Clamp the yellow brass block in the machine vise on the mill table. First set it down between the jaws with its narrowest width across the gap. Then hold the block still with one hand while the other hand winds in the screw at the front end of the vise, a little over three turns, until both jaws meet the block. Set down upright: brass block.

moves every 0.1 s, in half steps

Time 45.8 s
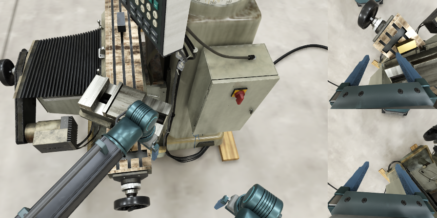C561 R559702269500600500421500561080e544639248 L493702320501600500421501561080e477639300

R499496498 L499496498
R507496502501494494500 L497496500
R520494507499486486500 L494496502500498500500
R537492517497472472500 L489496505500494500500
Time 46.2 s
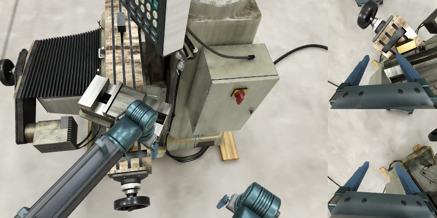C561 R562702270508600500416507554080e543639249 L493702321501600500420501560080e476639300

R556484529496458461500 L484496509500492500500
R566474536492450451500 L483496510500492500500
R566462543487446448500 L481496509500490500500
R561450550484442447500 L480496510500490500500
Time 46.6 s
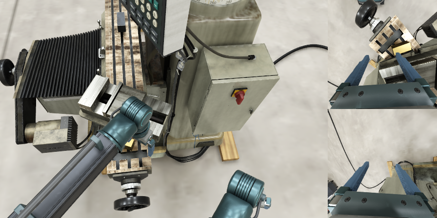C561 R577696280542591502411541517080e537639255 L489702323501600500416501554080e473639302

R554442554481442447500 L481496511500490500500
R548434559478444446500 L481496511500490500500
R539430563475444449500 L483496510500492500500
R528424569472446448500 L483496510501492502500
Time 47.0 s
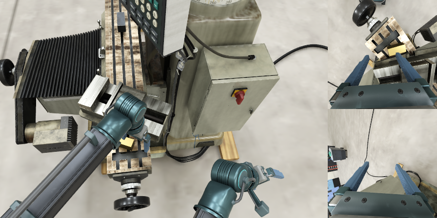C561 R587682294571569513436571471080e530639262 L485702326500600499412501548080e470639305

R519420570470448448500 L483496510501492502500
R507420574467450448500 L481496509502492499500
R499418577467450448500 L481496509502490499500
R487418581466452446500 L484496509500490500500
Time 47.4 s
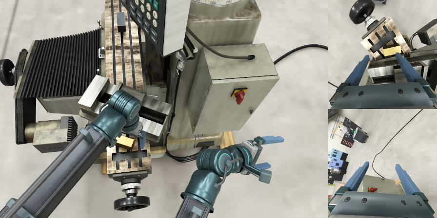C561 R588666311585543530485575436080e524639268 L481702329500600500409500542080e467639307

R479420580464454447500 L484496509500492500500
R468424582463456445500 L483496510500492500500
R458426585462458444500 L483496510500492500500
R450432584462460444500 L484496509500492500500
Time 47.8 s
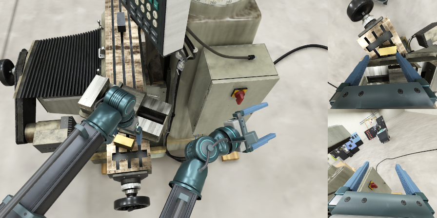C561 R580651331585518550537548420080e518639275 L478702331500600500407500536080e464639309

R442438584460462442500 L483496507500492500500
R441446575464466447500 L485496506501492502500
R444458563469470454500 L488496507501494502500
R457470543478480466500 L491496504500496500500
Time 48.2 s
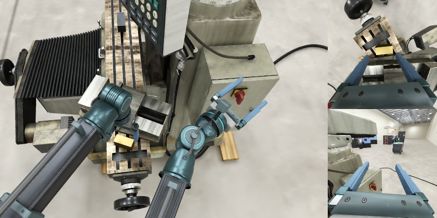C561 R567641346575504567566507425080e512639280 L475702333500600500405500531080e462639311

R475480523489488481500 L494496502500496500500
R489488508496494491500
R497492500
hold
R500496497500500500500
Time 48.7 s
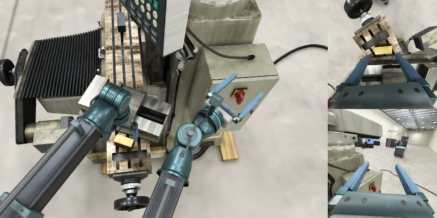C561 R565640349572501569569500428080e511639281 L474702334500600500405500530080e461639312

hold
hold
R499500496 L500502497
R499514496e501520502 L500516497e501520502
R499532498e501534502 L499532498e501534502
